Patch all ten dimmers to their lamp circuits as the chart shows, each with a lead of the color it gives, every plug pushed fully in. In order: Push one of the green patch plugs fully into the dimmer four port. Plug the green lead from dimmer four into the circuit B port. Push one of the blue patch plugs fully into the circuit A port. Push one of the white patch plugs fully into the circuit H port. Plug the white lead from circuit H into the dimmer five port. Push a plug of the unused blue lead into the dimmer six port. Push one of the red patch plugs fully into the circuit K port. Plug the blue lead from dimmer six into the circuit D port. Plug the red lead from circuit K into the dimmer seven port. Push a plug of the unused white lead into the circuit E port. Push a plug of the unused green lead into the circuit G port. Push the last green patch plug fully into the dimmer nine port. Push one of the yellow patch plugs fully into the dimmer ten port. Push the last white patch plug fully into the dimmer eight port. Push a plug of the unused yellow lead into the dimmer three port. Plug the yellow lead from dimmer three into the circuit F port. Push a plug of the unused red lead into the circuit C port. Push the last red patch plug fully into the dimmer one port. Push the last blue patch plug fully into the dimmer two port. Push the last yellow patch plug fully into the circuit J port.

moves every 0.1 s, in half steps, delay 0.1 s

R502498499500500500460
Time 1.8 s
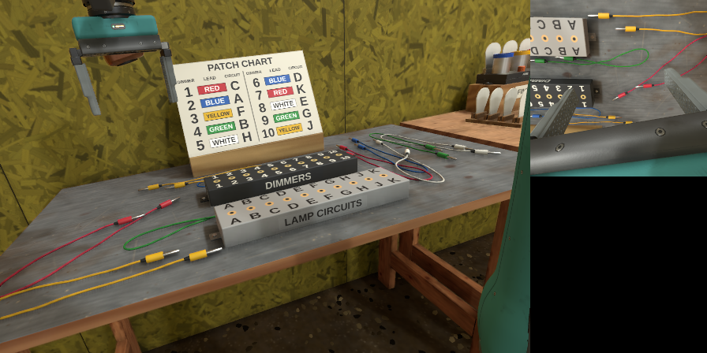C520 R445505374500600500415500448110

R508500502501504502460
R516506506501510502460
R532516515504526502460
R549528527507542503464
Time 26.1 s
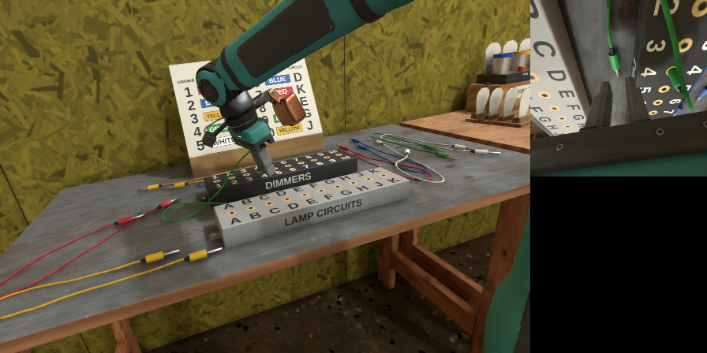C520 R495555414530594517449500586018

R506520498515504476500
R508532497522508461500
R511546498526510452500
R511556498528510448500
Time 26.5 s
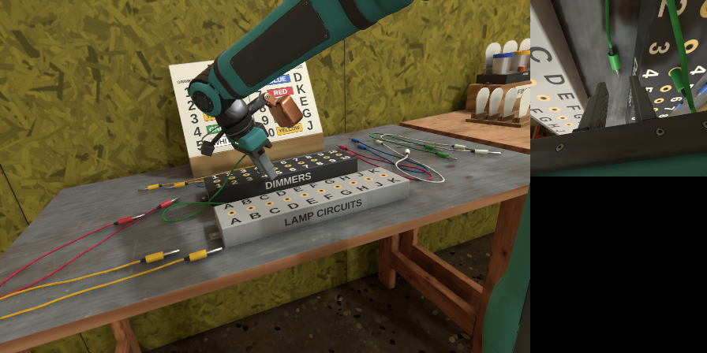C520 R496557414539589522451500587028

R509554499523506456500
R506548498518504469500
R504534499510502482500
R503524498505502489500
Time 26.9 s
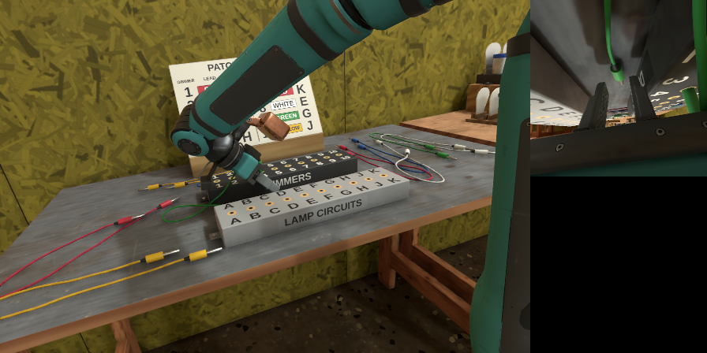C520 R497566414561573531455500589028

R502514499
hold
hold
hold
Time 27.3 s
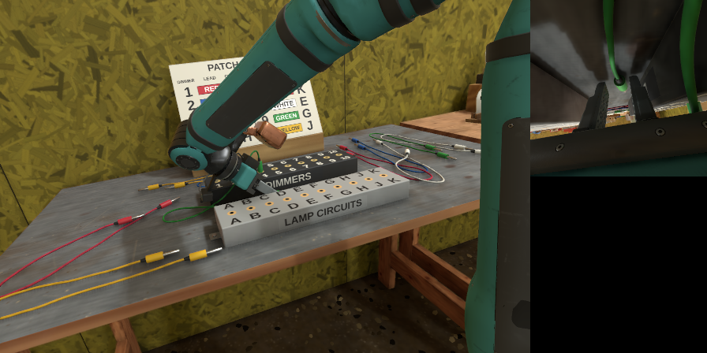C520 R497569414564569532455500589028

R502498499500500500472
hold
hold
hold
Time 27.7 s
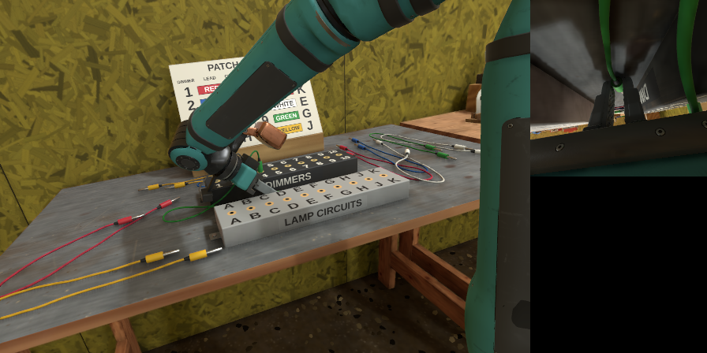C520 R497569414564569532455500589012

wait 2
R503486501497500507500
R502468499494500513500
R501438494487506528500
R498412487480514542500
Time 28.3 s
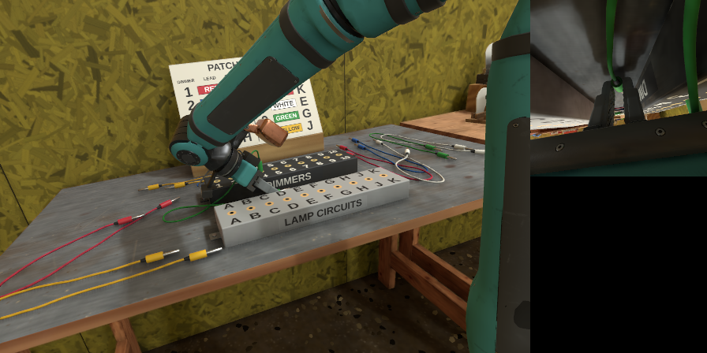C520 R497567414562572531455500589012

R496392479476526559500
R491380472476536569500
R488380464478546575500
R485384459480550578500
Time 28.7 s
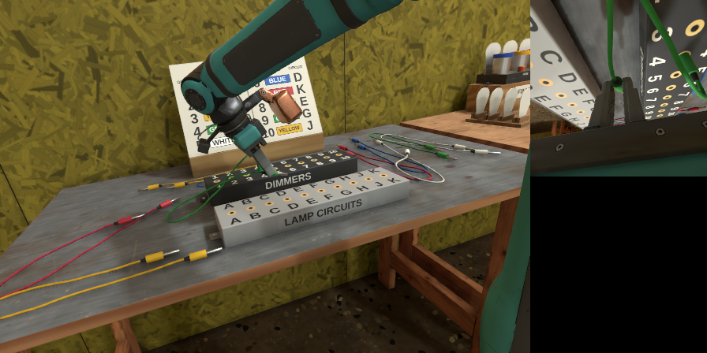C520 R496551411540591514468499595012

R482394452486554581500
R480406444492554582500
R477426429497554583500
R472448418504554582500
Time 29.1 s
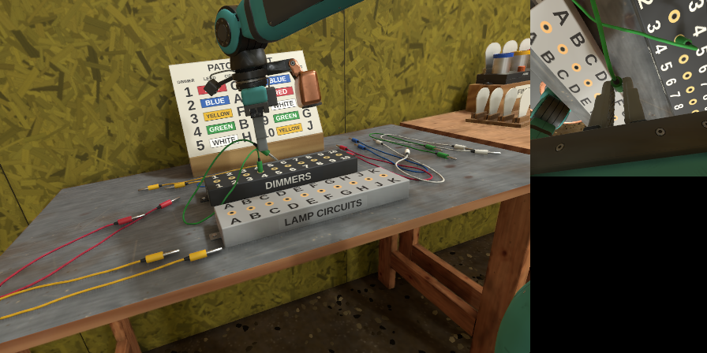C520 R493535403500600501497499600012

R470478407511554582500
R469504406517554580500
R471536413519552576500
R477560429522548569500
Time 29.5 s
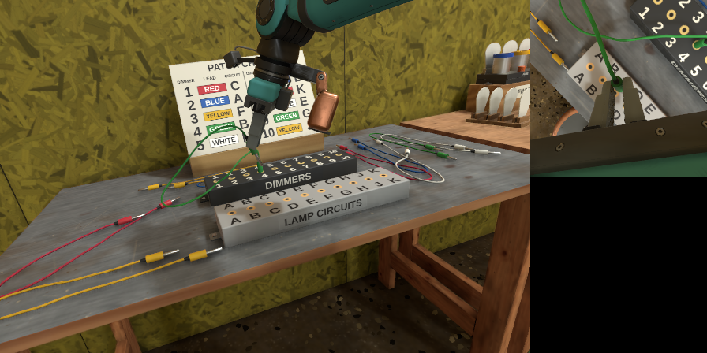C520 R488532390459590512527499596012

R486574449520538552500
R493578468514526536500
R498564482509514521500
R499548491
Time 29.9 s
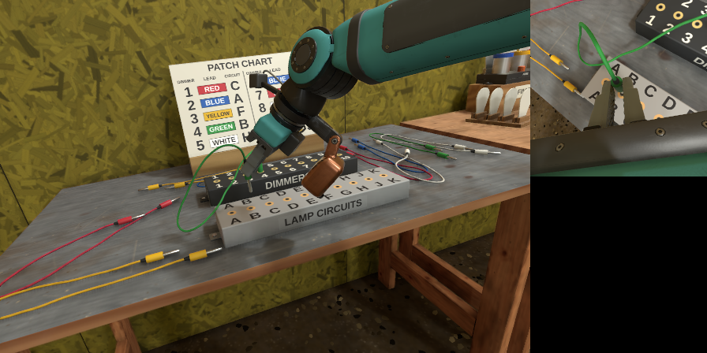C520 R486542382440574531546500589012

R499526496
R501512497502502499500
hold
hold
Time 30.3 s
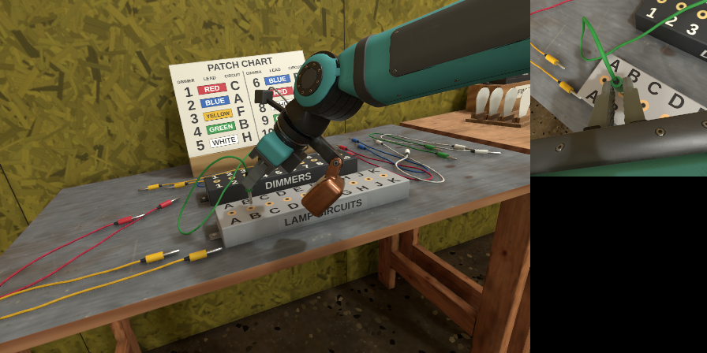C520 R486547381439572533547500588012

R500500500500500500500
hold
hold
hold
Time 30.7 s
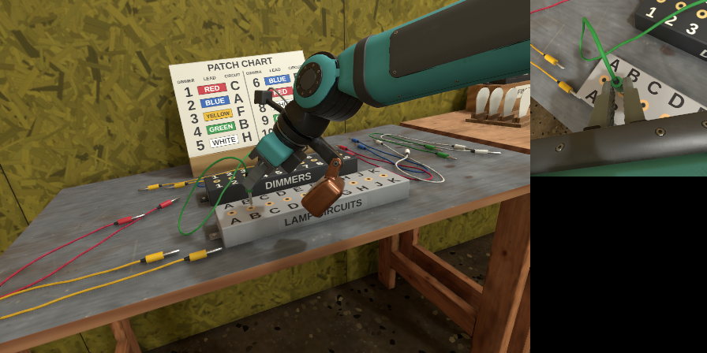C520 R486547381439572533548500588012

hold
R500504500
R499508498
R499512498
R501512497
R502512499
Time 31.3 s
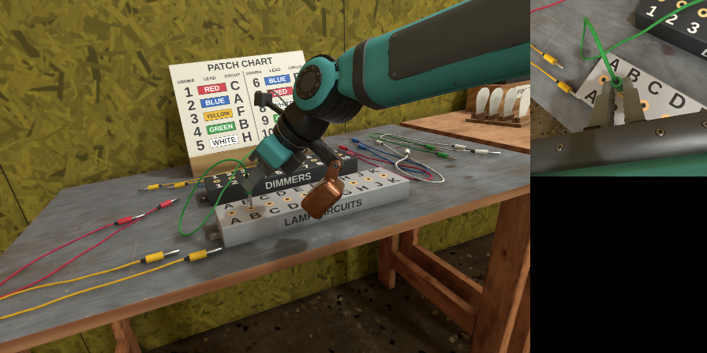C520 R485548381439572533548500588012

R502512499
R500514500
R500516500
R500516500
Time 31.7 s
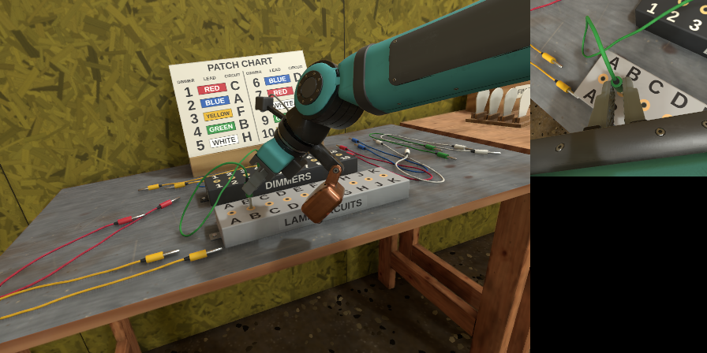C520 R485550381438571533548500588012

R502512499
R502512499
R502514499
R502516499
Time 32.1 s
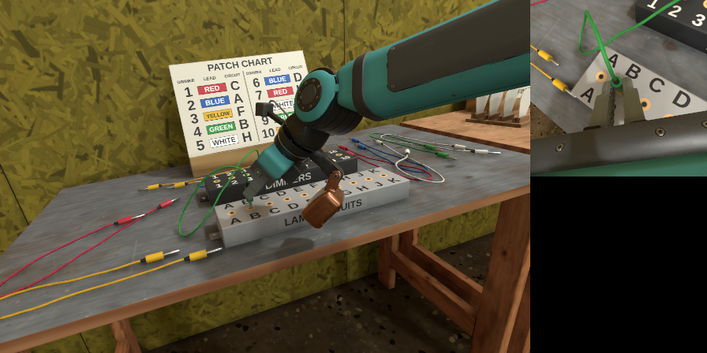C520 R485552381439572533548500588012

R502516499
R502514499
R500516500
R500518500
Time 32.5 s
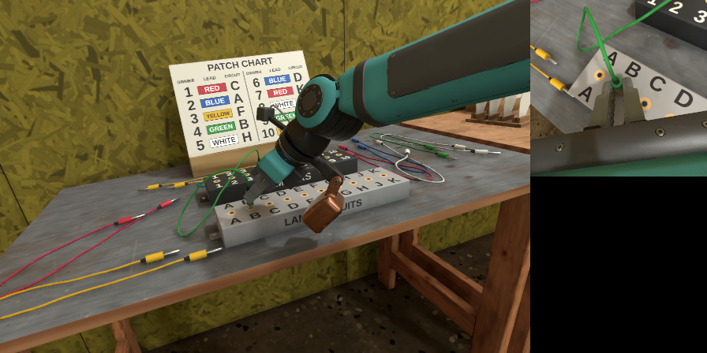C520 R485554381438571534548500588012

R500520500
R500518500
R500518500
R500520500
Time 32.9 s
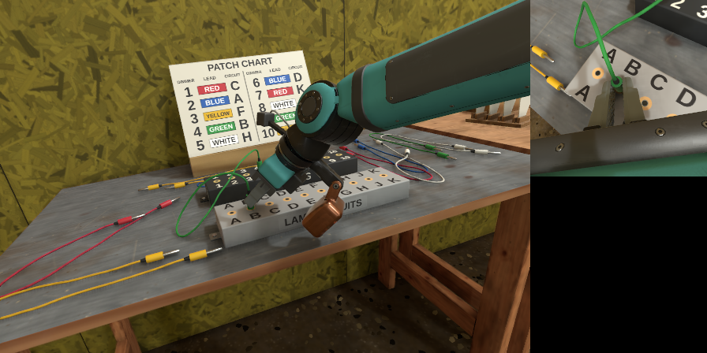C520 R485557381438571533548500588012

R500522500
R500524500
R500500500500500500500
R500500500498500497500
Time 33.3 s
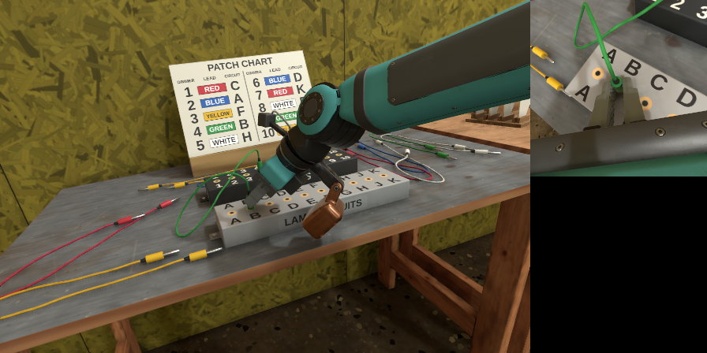C520 R485557381437570534548500588012

hold
hold
hold
hold
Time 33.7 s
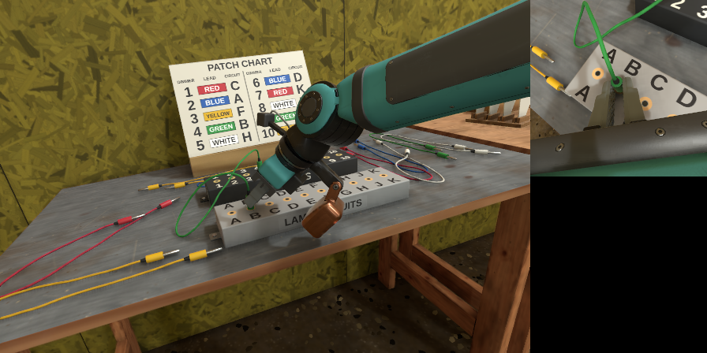C520 R485557381438571533548500588012

hold
R502500499499500498510
R502500499499500498506
hold
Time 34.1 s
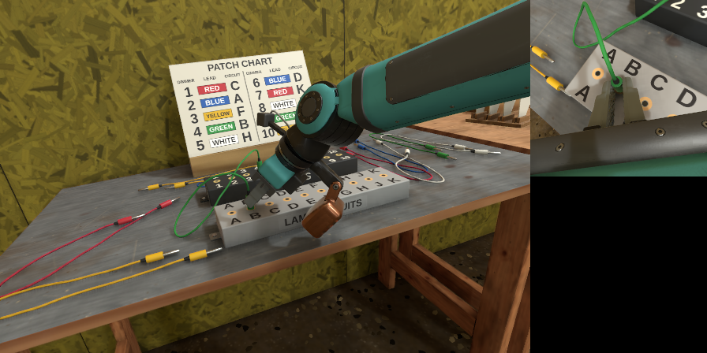C520 R485557381438571533548500588018

hold
R505492497
R511482495
R519462492498498497500
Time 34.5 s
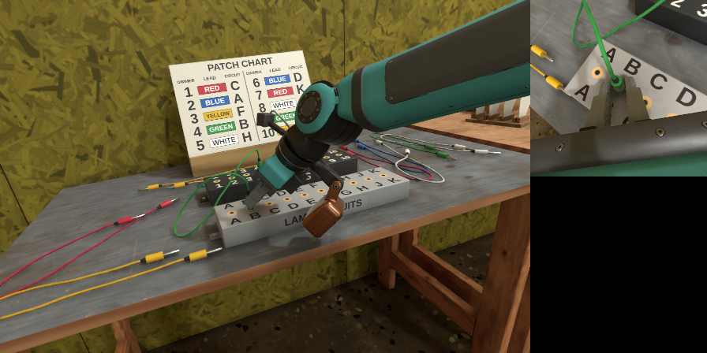C520 R486556381439572533548500588018

R526438492495496489500
R528420498489492476500
R527412511483488463500
R528418534479482454500
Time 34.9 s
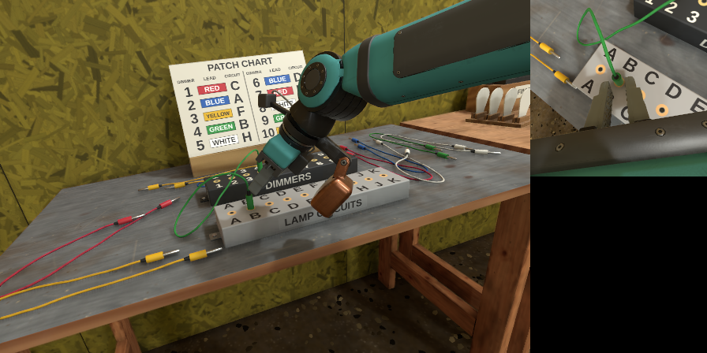C520 R489547380443577529545500589018

R530432564476478449500
R540450596479472449500
R547468625481468453500
R555482646487466458500
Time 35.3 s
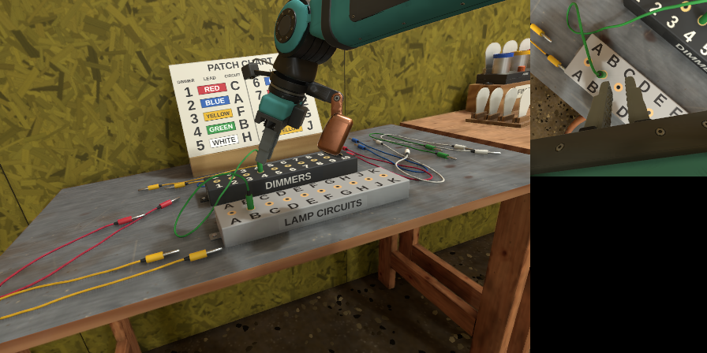C520 R494537390463592514534500594018

R560492657489466462500
R561498661493464464500
R564500662493464464500
R562502663496464464500
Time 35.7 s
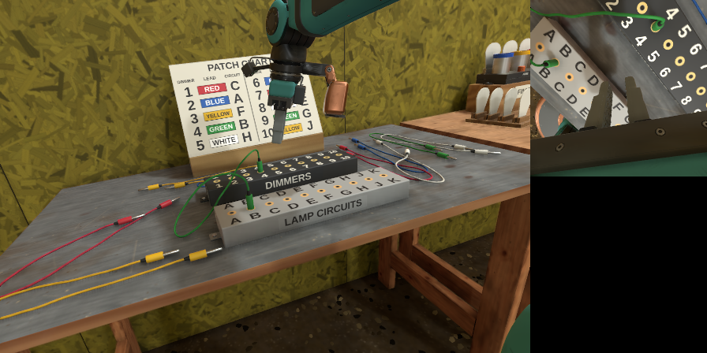C520 R503535414481598502516501599018

R562502663498464465500
R561506661500464464500
R562512658502464463500
R558528649505464461500
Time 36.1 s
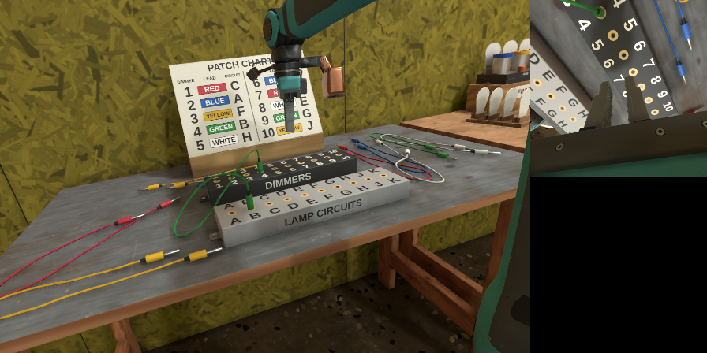C520 R513536439499600499496501600018

R554548637507464460500
R547570618510464460500
R538586597511466462500
R529586572510472467500
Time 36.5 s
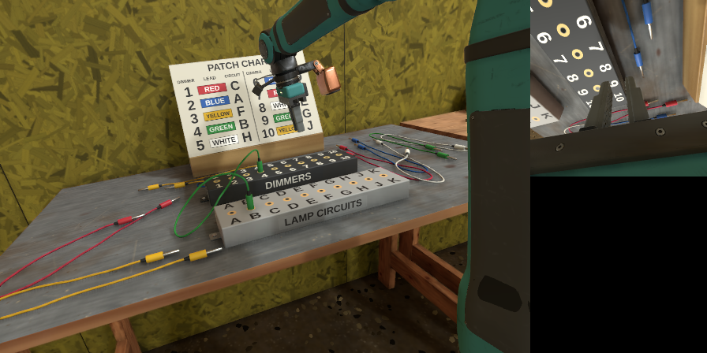C520 R521543460520598504477501597018

R519572547508480473500
R512548528506486484500
hold
R501510504502496496500
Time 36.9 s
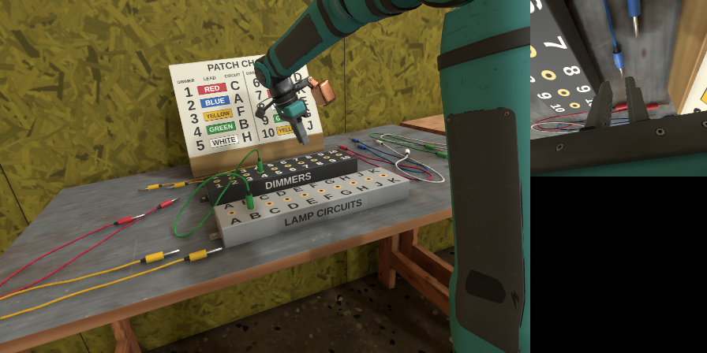C520 R524554468532594510467501594018

R500502500
hold
hold
hold
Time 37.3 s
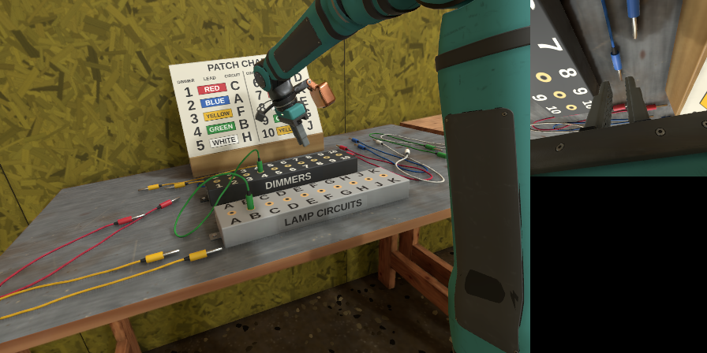C520 R524555468533594511466501594018

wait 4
R501502497504502495510
R501508497507502488500
R503520498512504475500
R504532499515506461500
R507546500517508450500
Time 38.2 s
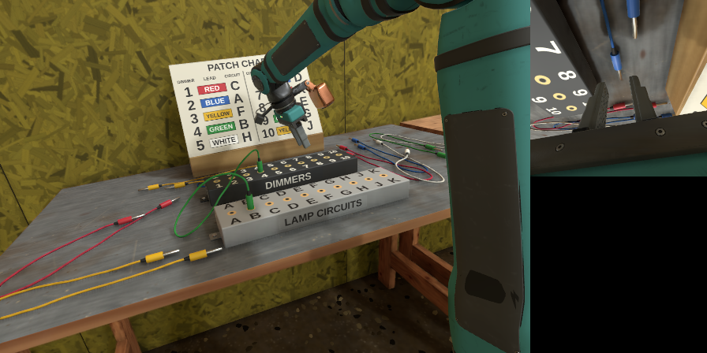C520 R524556468538592513467500594028

R504554499516508448500
R504552499513506458500
R503544501510504472500
R503530498506502484500
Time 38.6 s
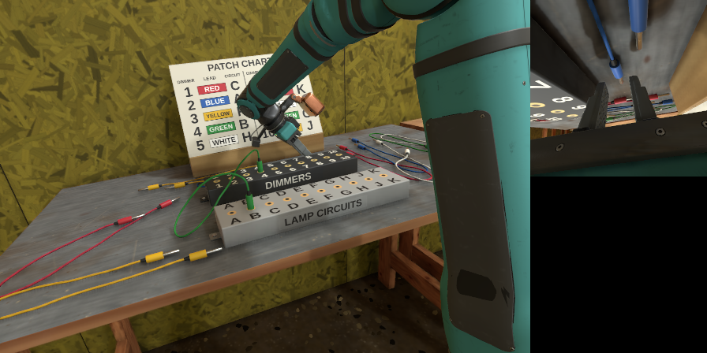C520 R525564469561577518471500596028

R502522499503500491500
R502512499
hold
hold
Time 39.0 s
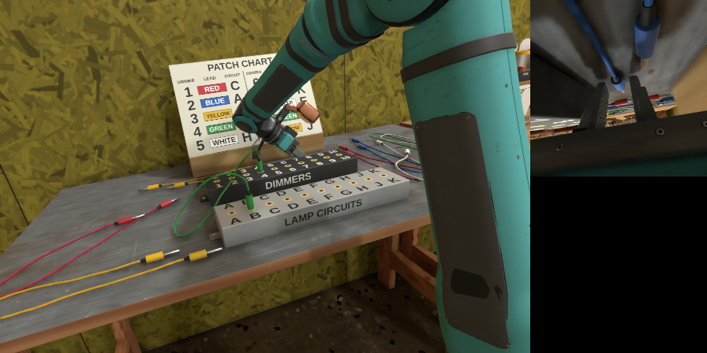C520 R525569469567572520471500596028

hold
hold
R501498497500500500472
hold
hold
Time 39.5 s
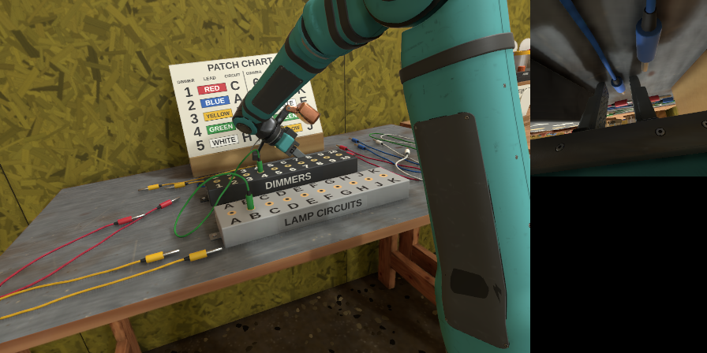C520 R525569469567572520471500596022

hold
hold
hold
R502484499499500506500
R499468498496498512500
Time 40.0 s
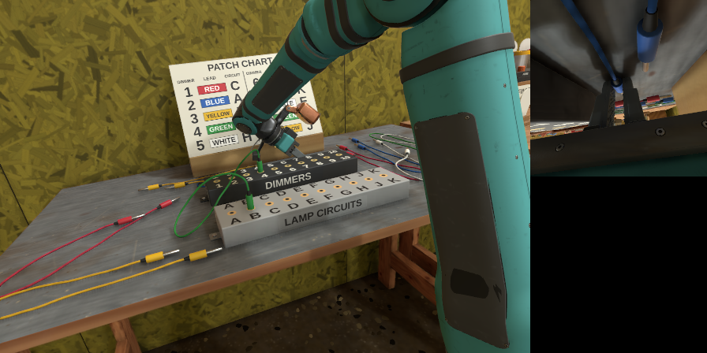C520 R525569468567572520471500596012

R496438498494490523500
R491410494489478531500
R485384491485460536500
R480370487483442535500
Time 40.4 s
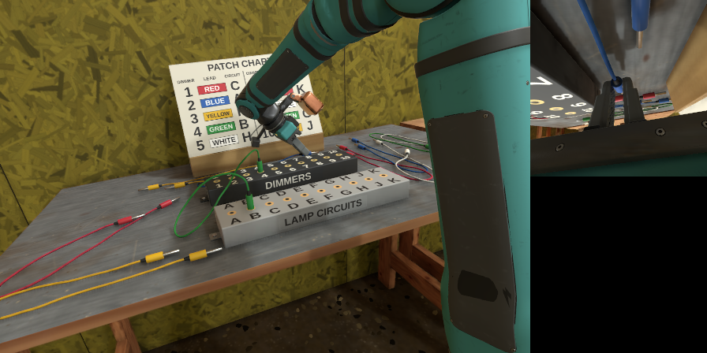C520 R524560468557580521465500594012

R473366484482428534500
R469370482479418530500
R460378479479414526500
R453390476477410523500
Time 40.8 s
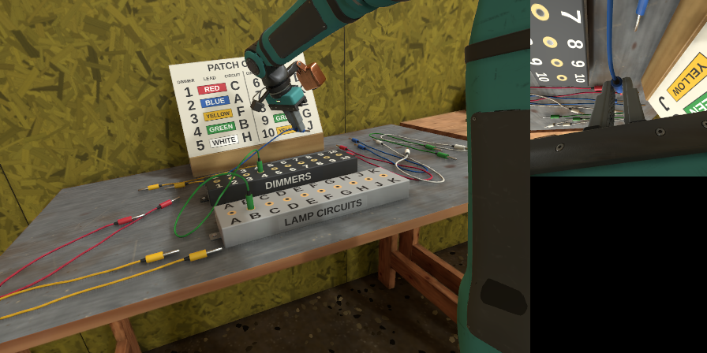C520 R520540466532591528433501574012

R443406468474410519500
R432422463472410516500
R417444454472410512500
R406462445469410508500
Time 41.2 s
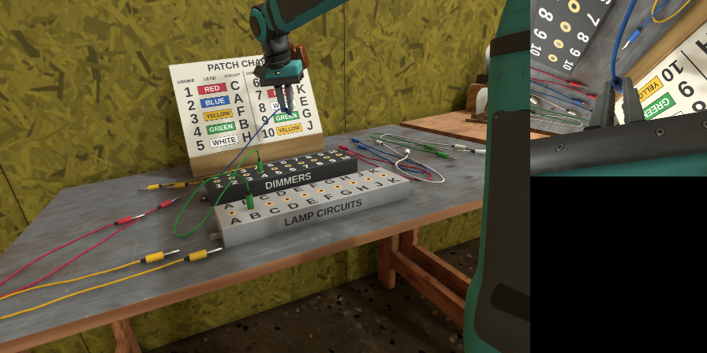C520 R511526461509597524406501534012

R398480436469410504500
R397490427468412502500
R399496420467412498500
R404498413467412493500
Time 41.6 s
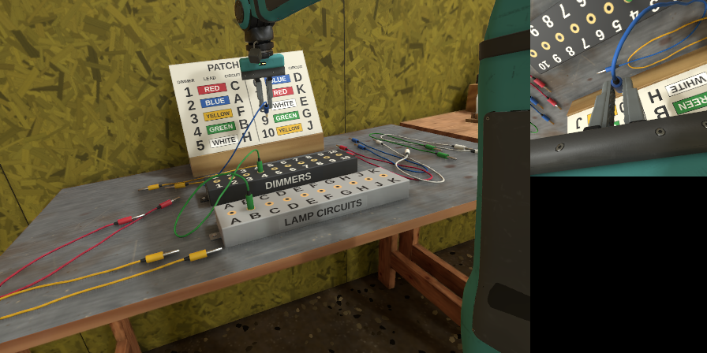C520 R496522452499600510401501487011

R409498406469412489500
R415500400471412485500
R419500395473412482500
R422500393476412478500
